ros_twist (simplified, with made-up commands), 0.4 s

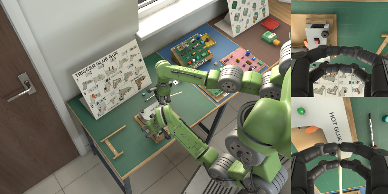R 552 -60 842, 0 0 -100, 87 -50 0, 1, tips 18 -9 130, 18 8 130, -18 8 131, -18 -9 131. L 475 138 879, 33 -9 -94, 27 96 0, 0, tips 18 6 128, 18 -5 128, -18 -7 128, -18 6 128. Base. Camera 122 643 2009, 36 -46 -81, -80 -61 0

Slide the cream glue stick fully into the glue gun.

right_twist: {linear: {x: -0.006, y: -0.006, z: 0.003}, angular: {x: 0.01, y: 0.00, z: 0.00}}
right_gripper: {position: 0.000}
right_thumb: {thumb_x: 0.000, thumb_y: 0.000, thumb_z: 0.000}
right_index: {index_x: 0.000, index_y: 0.000, index_z: 0.000}
right_middle: {middle_x: 0.000, middle_y: 0.000, middle_z: 0.000}
right_ring: {ring_x: 0.000, ring_y: 0.000, ring_z: 0.000}
left_twist: {linear: {x: -0.005, y: -0.007, z: 0.004}, angular: {x: 0.01, y: -0.01, z: 0.00}}
left_gripper: {position: 0.000}
left_thumb: {thumb_x: 0.000, thumb_y: 0.030, thumb_z: 0.017}
left_index: {index_x: 0.000, index_y: -0.040, index_z: 0.028}
left_middle: {middle_x: 0.000, middle_y: -0.039, middle_z: 0.028}
left_ring: {ring_x: 0.000, ring_y: 0.038, ring_z: 0.028}
cmd_vel: {linear: {x: 0.039, y: 0.035}, angular: {z: 0.127}}
